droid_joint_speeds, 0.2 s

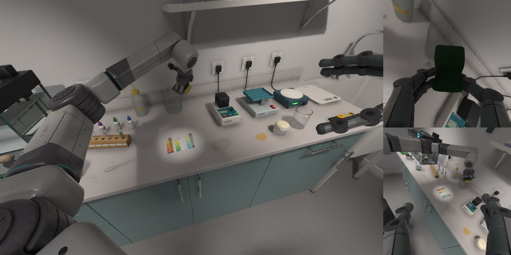R joints 72 41 -28 125 107 -74 61, 473 -32 1297, 8 89 -45, 93 10 36, 126, tips 0 -75 146, 12 74 147, -12 74 147. L joints 97 55 -74 75 -127 86 15, 719 469 1105, 46 42 -79, 89 -14 44, 39, tips 0 29 146, 12 -27 148, -12 -27 147. Torso joints 259. Camera 134 47 1444, 63 43 -65, 52 -85 -6

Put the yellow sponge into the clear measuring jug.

[0.00, 0.00, 0.00, 0.00, 0.00, 0.00, 0.00, 0.00, 0.000, 0.000, 0.000, 0.000, 0.000, 0.000, 0.000, 0.000, 0.000, 0.01, -0.11, 0.08, -0.47, -0.13, -0.07, 0.33, 0.81, 0.000, 0.000, 0.000, 0.000, 0.000, 0.000, 0.000, 0.000, 0.000, 0.000]
